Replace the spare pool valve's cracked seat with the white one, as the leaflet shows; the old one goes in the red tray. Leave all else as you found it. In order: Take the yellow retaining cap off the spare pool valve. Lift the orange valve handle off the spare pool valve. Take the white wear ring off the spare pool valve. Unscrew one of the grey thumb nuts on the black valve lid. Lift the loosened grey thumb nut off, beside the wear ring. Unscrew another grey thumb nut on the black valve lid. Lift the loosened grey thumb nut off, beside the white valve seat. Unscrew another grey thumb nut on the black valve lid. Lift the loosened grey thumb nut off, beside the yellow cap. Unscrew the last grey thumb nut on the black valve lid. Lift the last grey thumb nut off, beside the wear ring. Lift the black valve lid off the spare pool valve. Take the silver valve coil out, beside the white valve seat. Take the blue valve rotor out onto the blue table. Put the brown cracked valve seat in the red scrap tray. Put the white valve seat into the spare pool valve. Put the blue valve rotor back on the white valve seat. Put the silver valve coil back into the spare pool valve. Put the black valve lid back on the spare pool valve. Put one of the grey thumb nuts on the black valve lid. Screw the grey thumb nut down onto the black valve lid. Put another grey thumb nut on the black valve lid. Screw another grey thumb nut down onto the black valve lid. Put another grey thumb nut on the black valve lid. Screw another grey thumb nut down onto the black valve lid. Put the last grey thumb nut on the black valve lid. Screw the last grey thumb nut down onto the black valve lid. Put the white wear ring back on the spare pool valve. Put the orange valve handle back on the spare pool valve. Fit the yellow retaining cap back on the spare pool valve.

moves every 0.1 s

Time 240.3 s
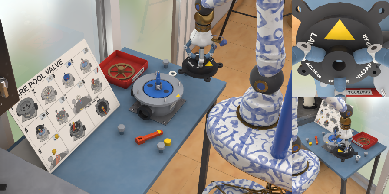C540 R550763616500600500413500451038t500470633i523514632m479512631e593655564

R472458482
R467464479499499500500
R461473476
R457480473
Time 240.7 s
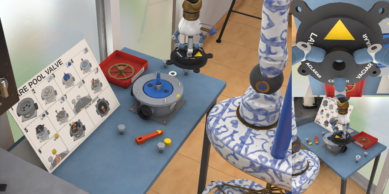C540 R537748607500600500413500451038t500470633i523514632m479512631e596654560

R455488471
R455495471500499500500
R457501473
R463505476
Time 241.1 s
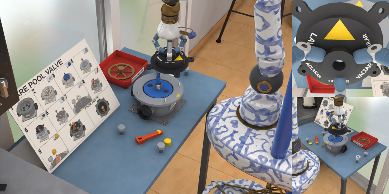C540 R518745595501600500413501450038t500470633i523514632m479512631e587656561

R473507483
R483509490
R493514496
R498518498i487491492m511494494
